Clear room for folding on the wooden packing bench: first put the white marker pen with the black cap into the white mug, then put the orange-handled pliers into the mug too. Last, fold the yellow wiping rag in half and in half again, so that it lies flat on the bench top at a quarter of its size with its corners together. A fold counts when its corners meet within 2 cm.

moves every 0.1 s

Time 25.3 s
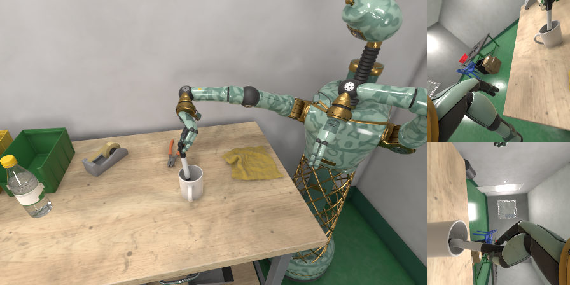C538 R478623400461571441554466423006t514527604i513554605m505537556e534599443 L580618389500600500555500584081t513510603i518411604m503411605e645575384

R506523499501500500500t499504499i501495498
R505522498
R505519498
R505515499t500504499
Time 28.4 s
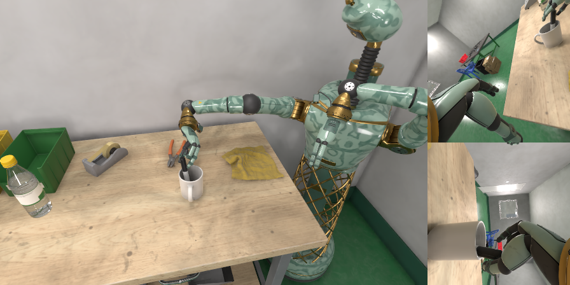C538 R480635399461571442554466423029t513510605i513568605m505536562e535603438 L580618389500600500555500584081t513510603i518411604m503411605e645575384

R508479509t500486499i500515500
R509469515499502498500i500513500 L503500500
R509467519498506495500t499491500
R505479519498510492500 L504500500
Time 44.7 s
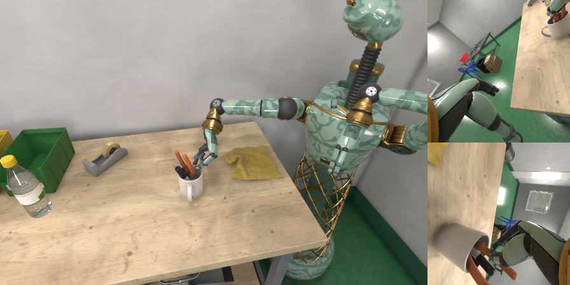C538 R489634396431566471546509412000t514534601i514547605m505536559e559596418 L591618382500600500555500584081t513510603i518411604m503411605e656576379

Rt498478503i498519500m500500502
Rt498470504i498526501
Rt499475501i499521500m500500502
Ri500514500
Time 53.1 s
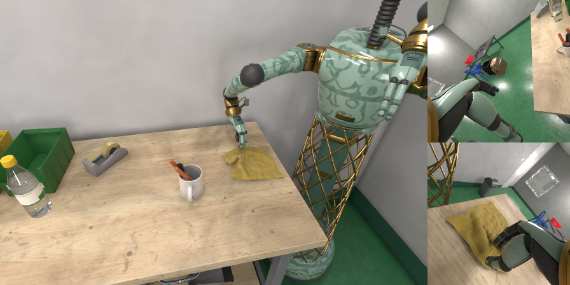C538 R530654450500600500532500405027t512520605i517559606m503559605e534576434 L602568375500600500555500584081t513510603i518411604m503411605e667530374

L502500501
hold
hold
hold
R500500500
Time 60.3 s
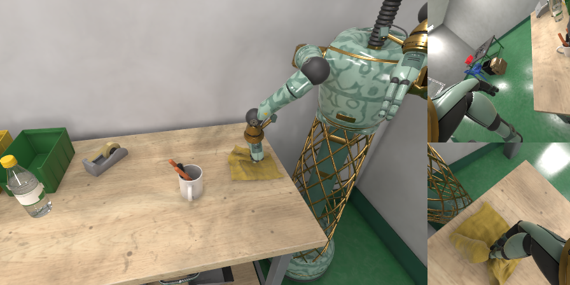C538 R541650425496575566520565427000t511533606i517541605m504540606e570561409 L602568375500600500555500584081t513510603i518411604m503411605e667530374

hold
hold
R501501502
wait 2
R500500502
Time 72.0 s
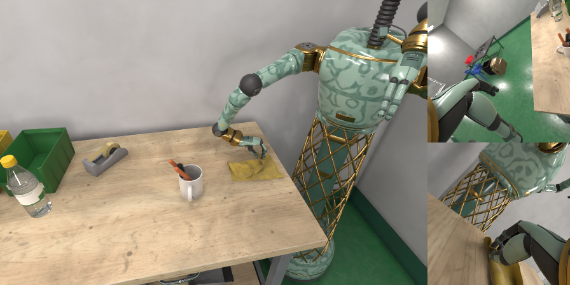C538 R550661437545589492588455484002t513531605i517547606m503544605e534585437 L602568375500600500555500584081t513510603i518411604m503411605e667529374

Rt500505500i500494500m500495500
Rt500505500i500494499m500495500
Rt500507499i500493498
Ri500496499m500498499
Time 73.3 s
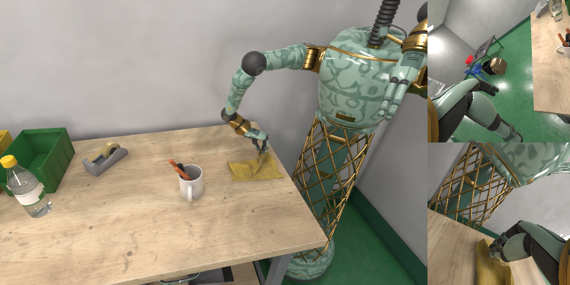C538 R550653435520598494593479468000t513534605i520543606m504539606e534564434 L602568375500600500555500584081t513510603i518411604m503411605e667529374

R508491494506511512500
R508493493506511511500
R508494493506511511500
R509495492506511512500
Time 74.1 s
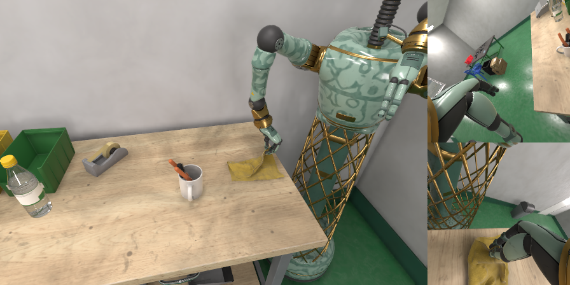C538 R555648429485598513576520439000t513534605i520543606m504539606e543547430 L602568375500600500555500584081t513510603i518411604m503411605e667529374

R508502492508512508500
R508504492509513508500
R508506492509513508500
R508506491508513507500
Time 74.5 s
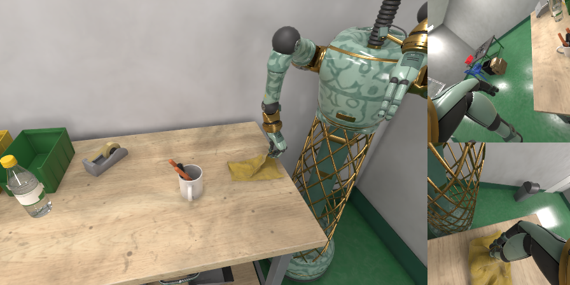C538 R557649426477593530560537430000t513534605i520543606m504539606e553547421 L602568375500600500555500584081t513510603i518411604m503411605e667529374

R508506492508513507500
R507505493507512506500
R505505494506510505500
R504504496505508505500
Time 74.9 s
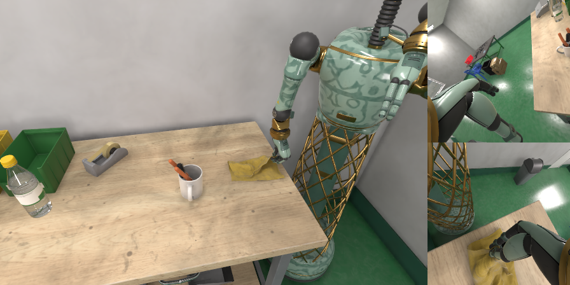C538 R560651423476586544543551425000t513534605i520543606m504539606e562548415 L602568375500600500555500584081t513510603i518411604m503411605e667529374

R503502498504505503500
R502501500502503501500
hold
hold
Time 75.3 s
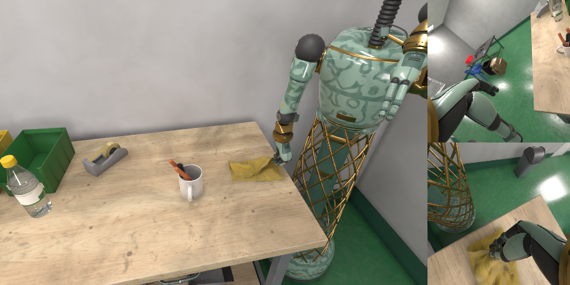C538 R561652422476584549538555425000t513534605i520543606m504539606e565549414 L602568375500600500555500584081t513510603i518411604m503411605e667529374

hold
hold
R499500502
R499501502
hold
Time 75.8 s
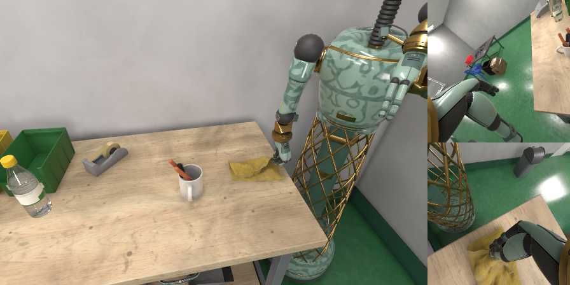C538 R560652422476584549538555425000t513534605i520543606m504539606e565549414 L602568375500600500555500584081t513510603i518411604m503411605e667529374

hold
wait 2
R505506496501501501500
R509512490501502501500
R511515488501502501500
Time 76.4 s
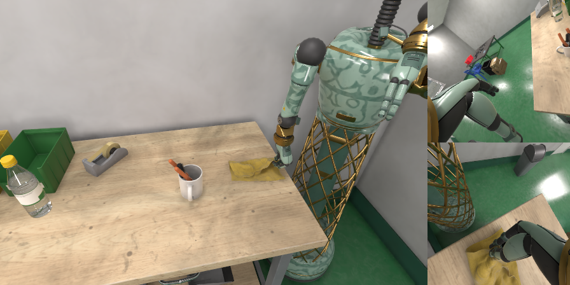C538 R562654420476583550536556425000t513534605i520543606m504539606e567551412 L602568375500600500555500584081t513510603i518411604m503411605e667529374

R510516489
R508516492499501499500
R506514495498501499500
R503508498
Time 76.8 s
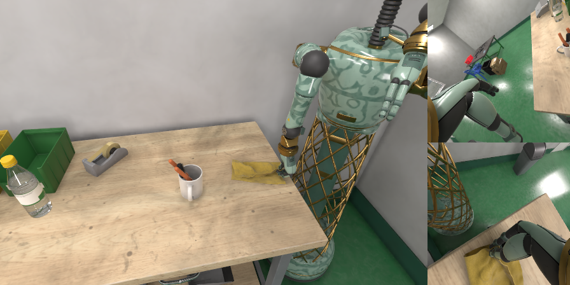C538 R566661415477583550535556425000t513534605i520543606m504539606e569558410 L602568375500600500555500584081t513510603i518411604m503411605e667529374

R501503501499500500500
hold
hold
hold
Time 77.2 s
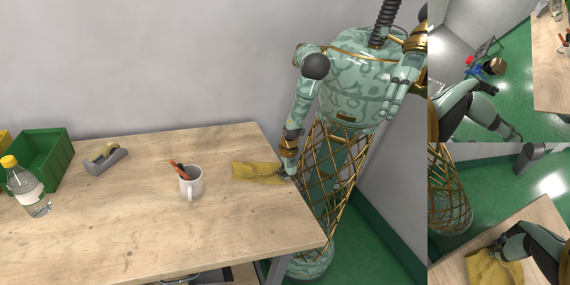C538 R566662415477584550535555424000t513534605i520543606m504539606e570559409 L602568375500600500555500584081t513510603i518411604m503411605e667529374

Lt515493502i501494498m500497500
Lt540468497i502483491m500486497
Lt550442483i503476485m500477493
Lt534424466i504474479m500471487
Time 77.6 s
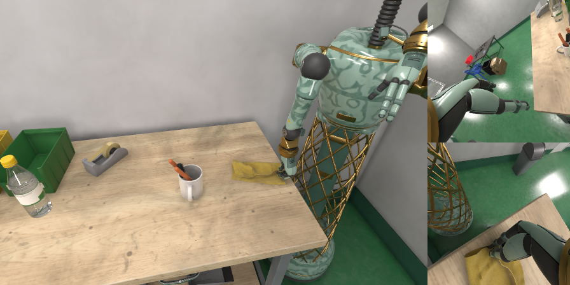C538 R566662415477584550535555424000t513534605i520543606m504539606e570559409 L602568375500600500555500584068t558474598i520394595m503393601e667529374

Lt500428461m500477487
Lt483452472i502490490m500487490
Lm500492492
Li500497496m500495494
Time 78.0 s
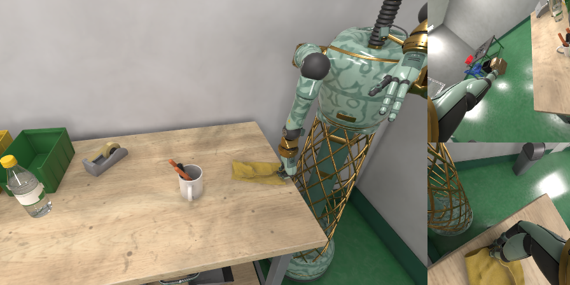C538 R566662415477584550535555424000t513534605i520543606m504539606e570559409 L602568375500600500555500584025t551415563i522381584m503374588e667529374

R500500501 L500502502t495497499i500498497
R499499499499501500500 L500510504502503501500i500499499
R499499497499502499500 L500521507504507502500i500498497
R499499495499503499500 L500533509506512502500
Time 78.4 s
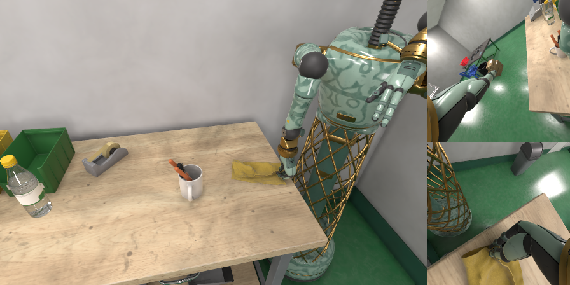C538 R565662414478584549534554423000t513534605i520543606m504539606e568558410 L602574377499600504561497580024t547413563i522381583m503372585e668531372

R498499494498504500500 L500542510508515502500i500499499
R498498493498505500500 L501547510508516503500
R498498492499505499500 L501548511509516503500
R497499492499505499500 L500548513509516503500
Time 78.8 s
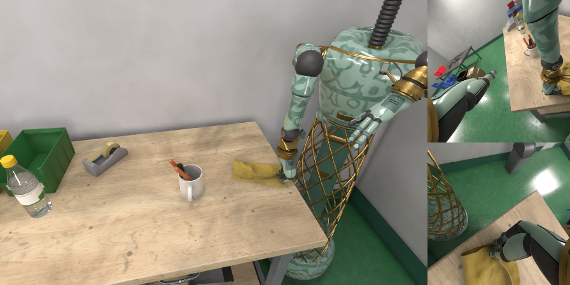C538 R564661410483585549529552420000t513534605i520543606m504539606e566558411 L602595381497598518578491562024t547413563i522380583m503372585e672542365

R496499493498505500500 L500548513509516503500i500499499
R496500493498505500500 L500548513509516503500
R495500492498506499500 L500548512509516503500i500499499e503539488
R495500492498506499500 L500548512509516503500
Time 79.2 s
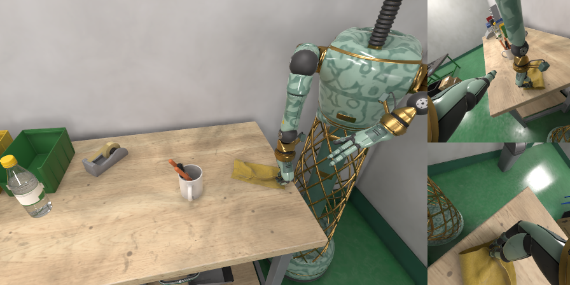C538 R562661406487587548522550416000t513534605i520543606m504539606e562558412 L602616387499595532591488539025t547413563i522379582m503372585e673558359

R494500492498506500500 L499548512508516503500
R494500492498507500500 L499549512508516503500
R493500492498507500500 L499548512508515503500
R492500492498507500500 L500544512508514503500
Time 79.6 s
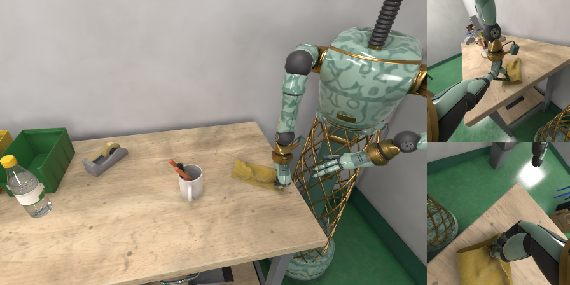C538 R560661402492588547513548413000t513534605i520543606m504539606e560558413 L602637392504590544598488514025t547413563i522379581m503372585e670571356

R492500493498506499500 L500538511507513503500e478515498
R494500495498505500500 L499528508505510502500e479511499
R497500497498504500500 L498519506503506502500e487511500
R499499499 L499510504
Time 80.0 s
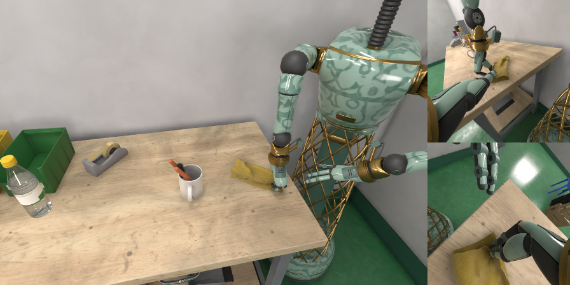C538 R557661399496589545507545411000t513534605i520543606m504539606e557559414 L602648394508586550600491501025t547413563i522379581m503372585e662576356

hold
hold
hold
hold
hold
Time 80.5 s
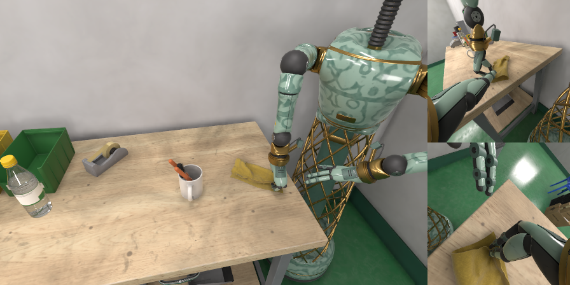C538 R557661399496589545507545411000t513534605i520543606m504539606e557559414 L602649394507587550600491501025t547413563i522379581m503372585e662577356

L500500504500501500500
L500500506
L500499506
L500499505
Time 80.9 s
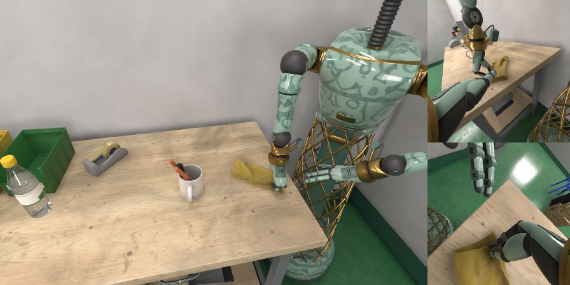C538 R557661399496589545507545411000t513534605i520543606m504539606e557559414 L602649395508586550600491500025t547413563i522379581m503372585e662577356

hold
hold
R503501500501497500500 L503498501
R505501498502494501500 L505497499
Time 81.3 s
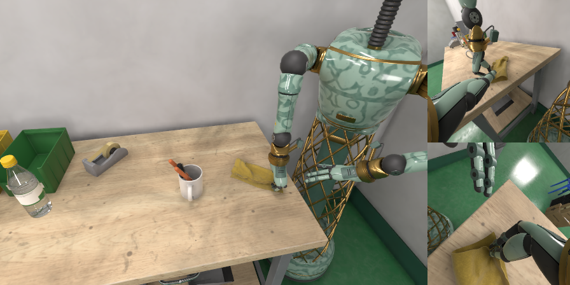C538 R558661399495589546509546412000t513534605i520543606m504539606e557559414 L602648394508586550600491500025t547413563i522379581m503372585e662576356

R507501497503492501500 L507496497
R508501496504490501500 L508494496
R508501496504489501500 L507493498e521513504
R507501497503490500500 L507494497e528525508
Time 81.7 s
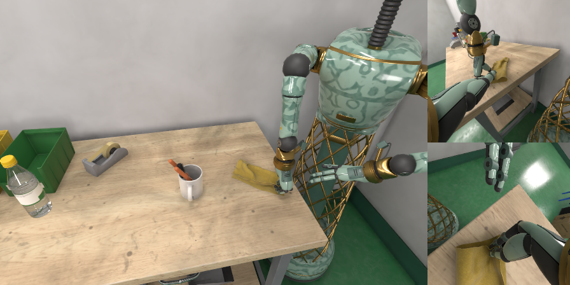C538 R560661397487586549521551416000t513534605i520543606m504539606e559560413 L605646392508586550600491500025t547413563i522379581m503372585e669578357

R506501498502493500500 L507496497e525528511
R504500499501495500500 L505498498e517523510
R502500501 L503499499e508514506
Le502505502
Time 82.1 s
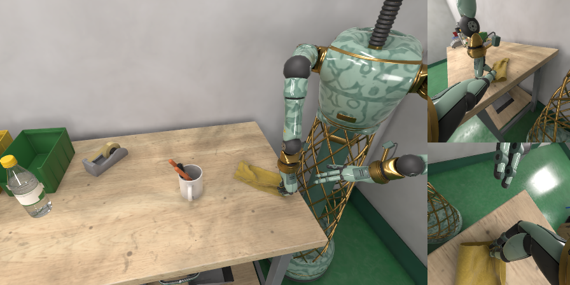C538 R562661396483585550527553420000t513534605i520543606m504539606e559562413 L607645390508586550600491500025t547413563i522379581m503372585e678587361

R499500502500500500500
hold
hold
R501500501
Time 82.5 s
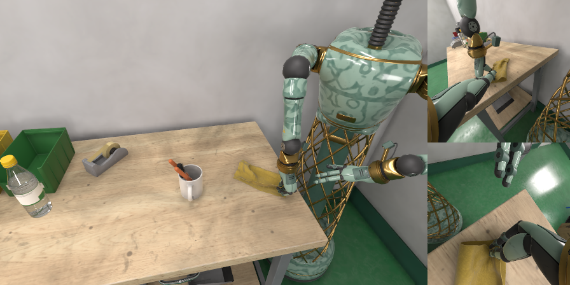C538 R562661396483585550527553420000t513534605i520543606m504539606e559562413 L607645390508586550600491500025t547413563i522379581m503372585e678587361

R501499499
R502499497
R502499497
R501499499
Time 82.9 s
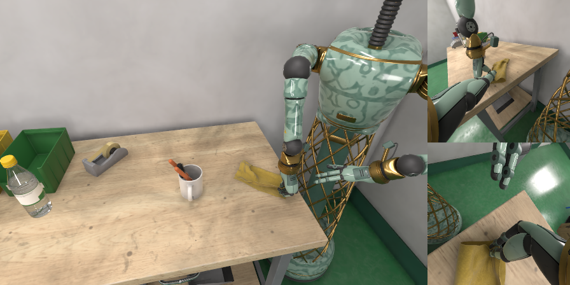C538 R562661394483585550527553420000t513534605i520543606m504539606e559562412 L607645390508586550600491500025t547413563i522379581m503372585e678587361

hold
hold
R500499502t501513496i497491497
Rt500508497i498496498m500500499
R500498501t500498499i499506500m499509499
